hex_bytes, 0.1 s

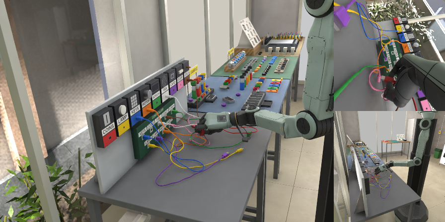R 107 650 1349, -57 60 56, -82 -45 -35, 2, tips 21 41 127, 24 70 131, 8 54 76, -13 51 67. Base. Camera 1550, -3 36 93, 100 8 0

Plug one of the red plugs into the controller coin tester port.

81C8317D286384B812FFF800800800800800800800800800800800800800800800
